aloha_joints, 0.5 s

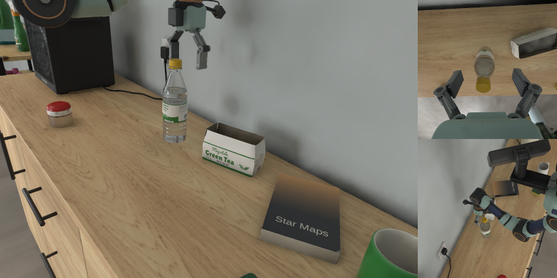R joints 12 22 93 0 -115 -12, 447 -97 205, 0 0 -100, 0 -100 0, 96. Torso joints 468. Base. Camera -8 -666 380, 62 64 -46, 74 -67 7
[0.213, 0.383, 1.617, 0.000, -2.000, -0.213, 1.00, 0.468, 0.000, 0.000, 0.000]

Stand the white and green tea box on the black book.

[0.246, 0.425, 1.514, 0.000, -1.940, -0.108, 1.00, 0.468, 0.000, 0.000, 0.000]
